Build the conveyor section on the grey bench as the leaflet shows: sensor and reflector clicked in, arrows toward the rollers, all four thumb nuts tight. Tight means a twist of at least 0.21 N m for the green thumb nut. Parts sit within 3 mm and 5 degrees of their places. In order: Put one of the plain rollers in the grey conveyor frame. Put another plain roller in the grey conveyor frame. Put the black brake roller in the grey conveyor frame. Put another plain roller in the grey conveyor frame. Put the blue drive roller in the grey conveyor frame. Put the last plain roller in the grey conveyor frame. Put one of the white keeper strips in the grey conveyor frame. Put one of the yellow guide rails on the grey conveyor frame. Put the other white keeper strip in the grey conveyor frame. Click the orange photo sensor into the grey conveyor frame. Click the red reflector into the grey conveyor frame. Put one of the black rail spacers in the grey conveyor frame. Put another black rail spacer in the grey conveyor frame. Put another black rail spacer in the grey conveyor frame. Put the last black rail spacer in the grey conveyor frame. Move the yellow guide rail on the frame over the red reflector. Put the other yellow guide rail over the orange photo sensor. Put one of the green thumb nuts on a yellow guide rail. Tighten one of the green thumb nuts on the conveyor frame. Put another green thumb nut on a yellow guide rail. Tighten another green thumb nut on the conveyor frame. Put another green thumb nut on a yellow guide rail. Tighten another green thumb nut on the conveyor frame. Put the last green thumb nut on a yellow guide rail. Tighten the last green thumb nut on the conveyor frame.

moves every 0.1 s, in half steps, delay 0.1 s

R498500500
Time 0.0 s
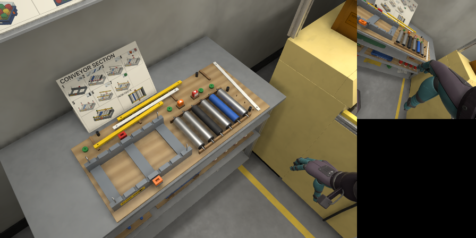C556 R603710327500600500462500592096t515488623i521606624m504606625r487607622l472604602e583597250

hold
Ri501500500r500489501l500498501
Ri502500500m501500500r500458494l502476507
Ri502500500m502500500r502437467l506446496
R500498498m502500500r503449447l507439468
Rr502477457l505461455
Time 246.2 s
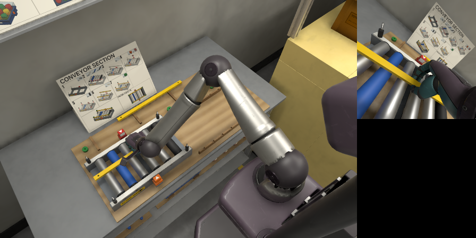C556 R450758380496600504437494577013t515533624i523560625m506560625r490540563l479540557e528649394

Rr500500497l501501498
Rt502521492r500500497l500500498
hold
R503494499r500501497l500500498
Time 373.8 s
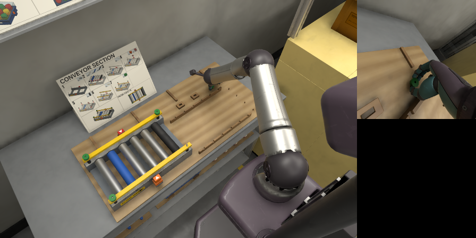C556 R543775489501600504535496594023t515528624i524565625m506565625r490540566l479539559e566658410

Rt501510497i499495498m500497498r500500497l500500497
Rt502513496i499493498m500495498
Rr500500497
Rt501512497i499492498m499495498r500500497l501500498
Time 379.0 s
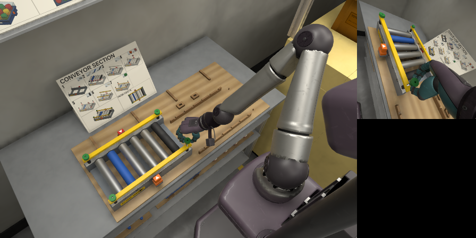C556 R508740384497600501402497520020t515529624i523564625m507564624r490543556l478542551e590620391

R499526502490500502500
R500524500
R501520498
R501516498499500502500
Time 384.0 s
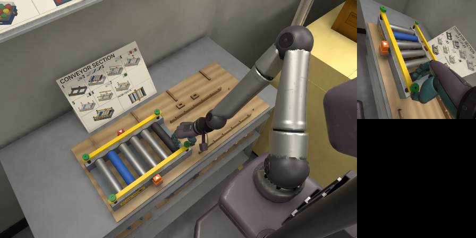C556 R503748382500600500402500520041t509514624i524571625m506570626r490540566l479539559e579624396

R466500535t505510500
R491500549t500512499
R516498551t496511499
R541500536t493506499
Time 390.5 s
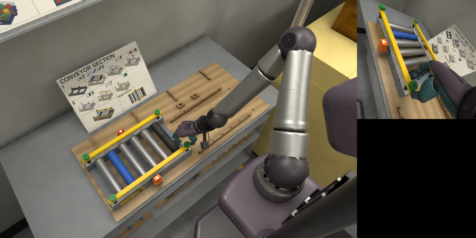C556 R504748384500600500402500520038t511518625i524571625m506570626r490540566l479539559e582626397

R443498514t504505500
R457498542t501506499
R492498556t499505499
R526498554t497503499
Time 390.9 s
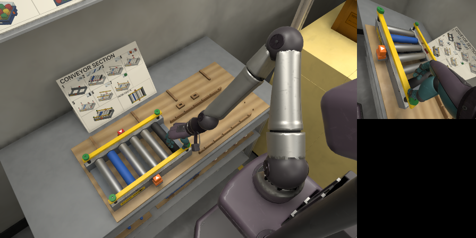C556 R496748383500600499402500520035t519521625i524571625m506570626r490540566l479539559e574626397

R549498531t497500500
R560498503
R554500474t498496501
R540500457t500495501
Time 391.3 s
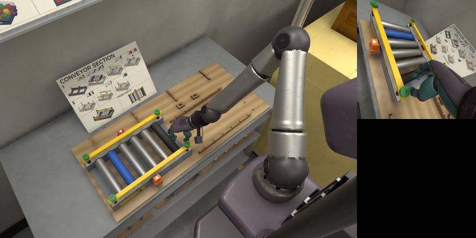C556 R501748390500600500402500520029t514527624i524571625m506570626r490540566l479539559e580625397

R530500459
R525500470t504497501
R517500486t503499501
Rt501501500
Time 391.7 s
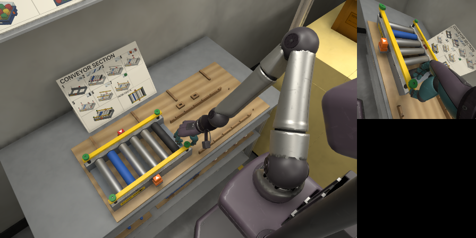C556 R507748385500600500402500520034t514521625i524571625m506570626r490540566l479539559e585626396

hold
Rt500508500i500494500m500494500
Rt500506500i500490500
Rt500506500i500494500m500494500
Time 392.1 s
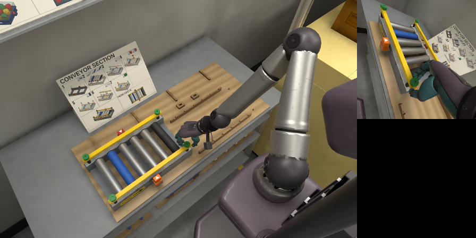C556 R508748384500600500402500520031t515523625i524569626m506569626r490540566l479539559e586626396

Rt500506499i500500499m500500499
Rt500503499i500498499m500498499
Rt500510497i499491498m500493497r500500499l500500499
Rt501519493i498485496m500487495r500500497l500500497
Rt502526489i497482494m499484493
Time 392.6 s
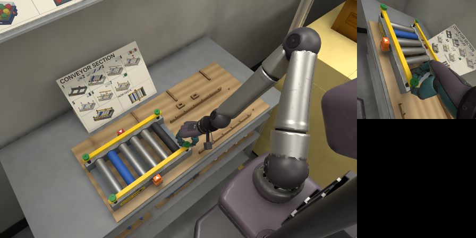C556 R508748384500600500402500520021t515530624i524566626m506567626r490540566l479539559e586626396

Rt502526490r500500497
Rr500500497l501501498
Rm500485494l501501498
Rr500500497l501501498
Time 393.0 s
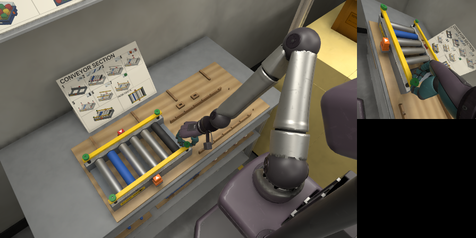C556 R508749384500600500402500520018t515531624i524564625m505565625r490540562l479540556e586626396

Rl500500498
Rr500501497l500500498
hold
R503498499500502500500r500501498l500501498
R503498499500516500500
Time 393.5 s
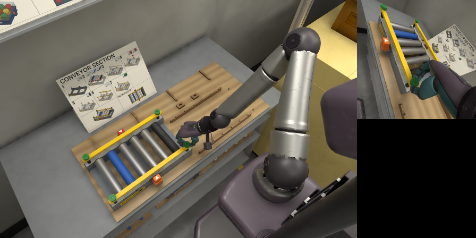C556 R508749384500600500402500520019t515531624i524564625m505565625r490541558l479541553e586626396

R503498499500532500500e495508506
R503498499500546500500r499501499
R504498500500552500500
R504498500500554500500
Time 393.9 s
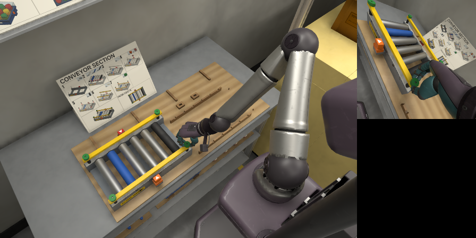C556 R507749384500600499407500536018t513531624i524563625m506565625r490542557l478541552e586627397

R504498500501554498500
R504498500501554498500
R505498498503554499500t506525490i497485495r500501499l500500499e460518515
R505498498502554501500
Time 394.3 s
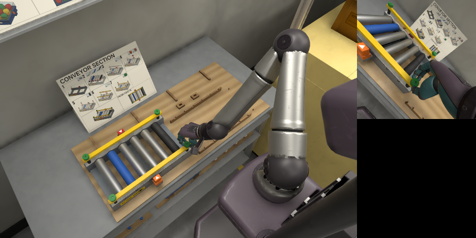C556 R507749384500600499421500561018t512531624i524563625m505565625r490542556l478542551e581629399

R504498500500554500500
R504498500500554500500t508525491i497484495
R503498499501552498500
R503498499501542498500e459518508
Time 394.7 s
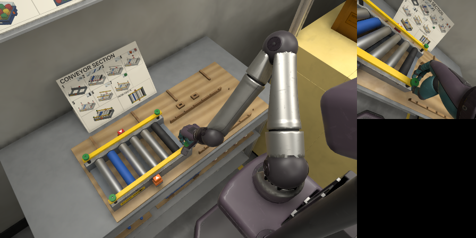C556 R507749383499600499442500581017t512532624i525563626m505565625r490543556l478542551e575633401

R503498499501532498500
R504498500500524500500
R505498498500520500500t509524490m500486494
R505498498500520500500
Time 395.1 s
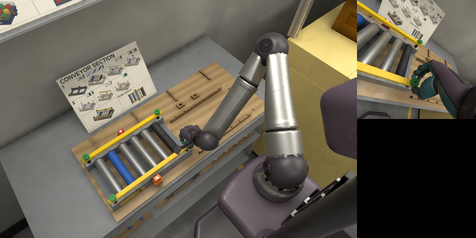C556 R507749383500600500457500590017t512532624i526563626m505564625r490543556l478542551e569635402

R505498498500520500500t510524491m500487495
R504498500500518500500
R504498500500518500500
R503498499501518498500
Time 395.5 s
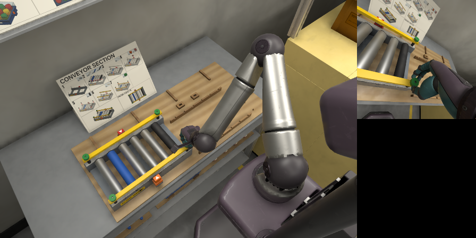C556 R507749383499600500466500594017t513532624i526563626m506564625r490543556l478542551e566636403

R503498499501520498500t510523491
R503498499500520500500t511523491
R504498500500522500500
R505498498500530500500e482518505
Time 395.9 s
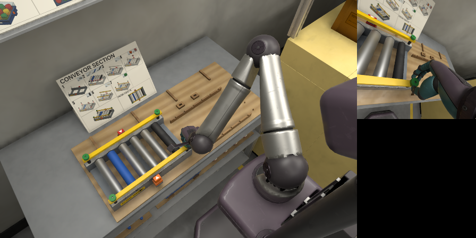C556 R507748383500600500476500597017t513531624i526563626m506564625r490543556l478542551e563637403

R503498499500542500500t510523492m500488495
R503500499500556500500
R503498499500564500500
R503498497500558500500
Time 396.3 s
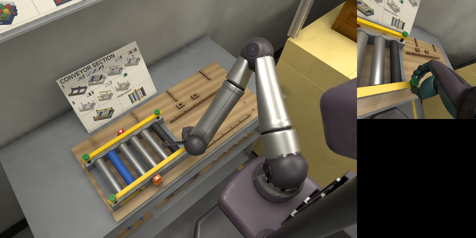C556 R507749383499600500498500600017t514531624i526562626m506564625r490543556l478542551e560640403

R503498497498546499500t511522492
R505498498498536499500e485522504
R504498500500490500500
hold
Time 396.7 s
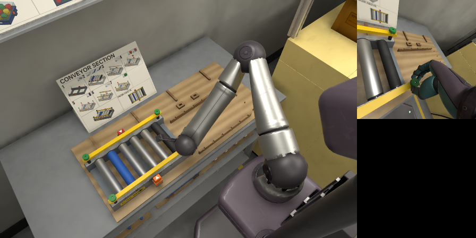C556 R507748383499600500522500597017t514531624i526562626m506565626r490543556l478542551e555644404

hold
hold
hold
R503498499t506513496i497492497m500494497
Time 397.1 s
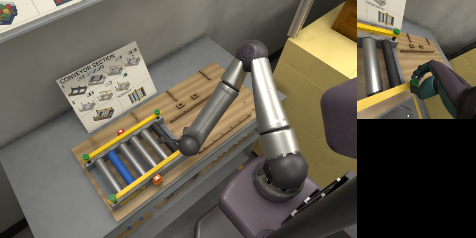C556 R507748384499600500512500599017t516531624i526562626m506564625r490543556l478542551e556643404

Rt500501500i500499500m500499500
Rt500498500i500502500m500502500
Rt500496500i500504500m500504500
Rt501492500i500510500m500508500r500499502l500499501
Rt500492500i498510499m500508500r500499504l500499503
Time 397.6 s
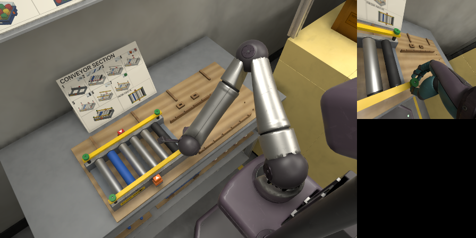C556 R507748384499600500512500599023t515528624i526565626m506567626r490543556l478542551e556643404

Rt500495500i498506499m500503500r500498507l501498506
Rt500499500i498501500
R501496498i499498500r500500503l501500502
R501478498r500500502l500500502
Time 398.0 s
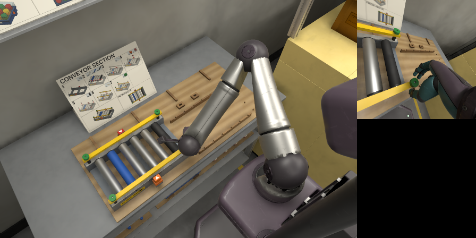C556 R507748384499600500513500599037t515521624i524574625m506573626r490541562l478539556e556643404

R502458501500496500500t500498500i500501500m500501500r500500502
R508442512500486500500r500500502l501499503
R513440528500474500500t500497500i500503500m500503500r500500502l501500502
R525442551500464500500
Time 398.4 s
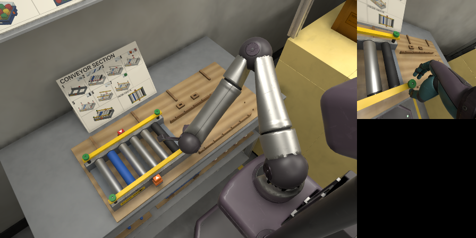C556 R507743384499600500510500599038t515520624i524573625m506573626r490541564l478539558e559638402

R535448573500458500500t500496500i500504500m500504500e633434469
R543452588500454500500i500503500e649438458
R547456594500454500500t500496500i500504500m500504500e649444449
R548454601500454500500e642448440
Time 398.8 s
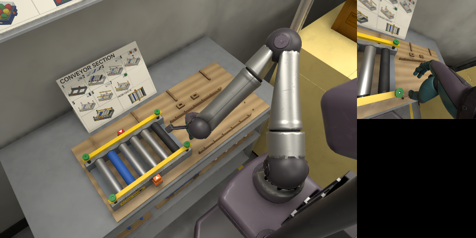C556 R511735394500600500489500599045t515517624i524577625m506577626r490541566l479539559e578627398

R550454607502454501500t500496500i500504500m500504500
R547458603502452501500
R545466593502452501500t500496500i500504500m500504500
R537476578500452500500e559478452
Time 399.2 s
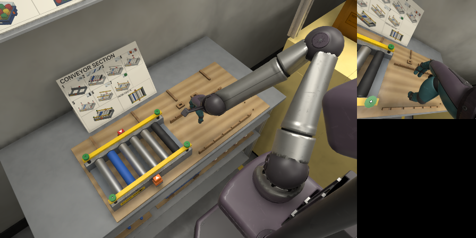C556 R518728411500600499464501593053t515513624i524581625m506581626r490541566l479539559e599619388

R531484562500456500500t500497500i500502500
R523492546502464501500
R514500531502474501500
R509504515502484501500
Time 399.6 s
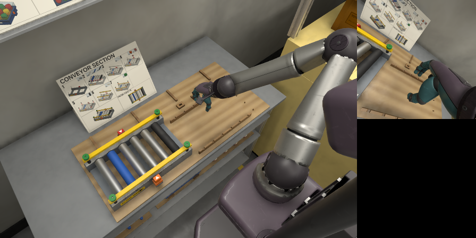C556 R524725422501600499443501582059t515510624i524584625m506584626r490541566l479539559e606616382

hold
R502502501
hold
hold
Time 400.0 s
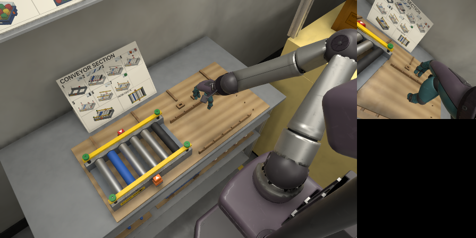C556 R525726424500600500437500578060t515509624i524584625m506584626r490541566l479539559e607616381

hold
hold
hold
hold
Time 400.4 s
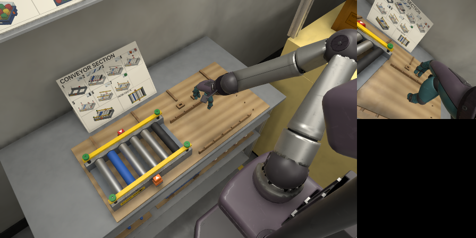C556 R525726424500600500437500578060t515509624i524584625m506584626r490541566l479539559e607616381

hold
hold
hold
hold
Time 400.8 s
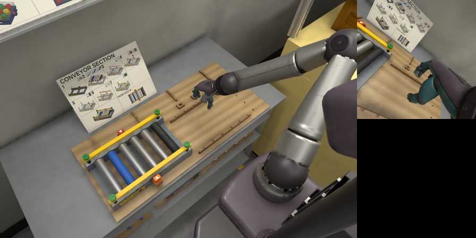C556 R525726424500600500437500578060t515509624i524584625m506584626r490541566l479539559e607616381

done
